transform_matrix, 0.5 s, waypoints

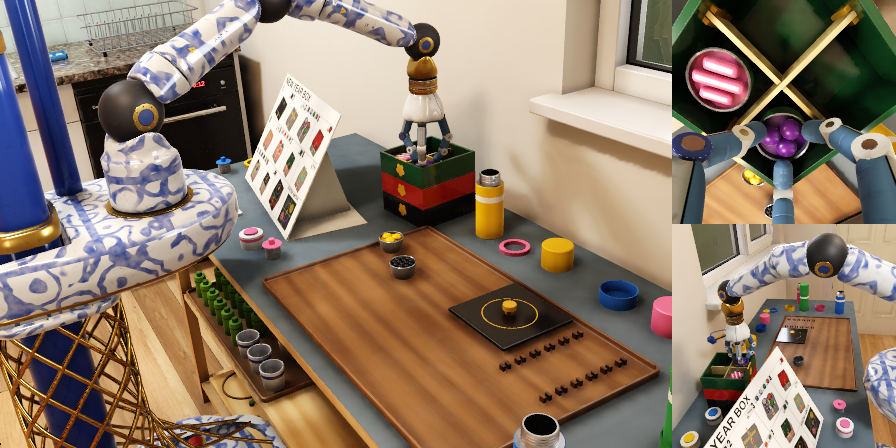R 650 -32 151, 0 0 -100, 33 -94 0, 36, tips 0 -26 146, 23 13 147, -23 12 147. Base. Camera -187 -1277 725, 40 81 -43, 88 -47 -8
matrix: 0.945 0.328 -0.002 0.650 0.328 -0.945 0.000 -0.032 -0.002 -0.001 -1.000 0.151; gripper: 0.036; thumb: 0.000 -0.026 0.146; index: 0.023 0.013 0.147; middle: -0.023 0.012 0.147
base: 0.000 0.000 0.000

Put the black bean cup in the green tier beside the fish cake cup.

matrix: 0.945 0.328 -0.002 0.650 0.328 -0.945 0.000 -0.032 -0.002 -0.001 -1.000 0.156; gripper: 0.052; thumb: 0.000 -0.034 0.146; index: 0.030 0.017 0.146; middle: -0.029 0.017 0.146
